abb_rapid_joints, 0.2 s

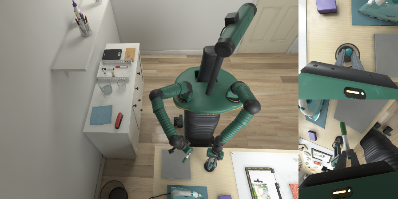R joints 57 60 76 93 147 -70 69, 500 -174 229, -9 44 -89, -76 -61 -22, 16. L joints -2 52 27 106 96 -22 81, 537 1 44, 34 -9 -93, -24 -97 0, 24. Torso joints 672. Base. Camera 956 -348 1544, -55 -9 -83, -5 100 -7
T_ROB_R: MoveAbsJ [57.0,60.3,76.4,93.0,147.1,-70.4,69.5], vmax, fine, tool0;
T_ROB_R: g_MoveTo 15.7;
T_ROB_L: MoveAbsJ [-2.2,52.1,27.3,106.2,96.1,-21.9,80.8], vmax, fine, tool0;
T_ROB_L: g_MoveTo 23.6;
Set_torso [671.7];
Set_base [0.0,0.0,0.0];

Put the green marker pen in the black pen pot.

T_ROB_R: g_MoveTo 0.5;
T_ROB_L: MoveAbsJ [-2.2,52.3,27.5,105.9,96.4,-22.1,80.4], vmax, fine, tool0;
T_ROB_L: g_MoveTo 38.6;
Set_base [-0.1,-0.1,0.0];
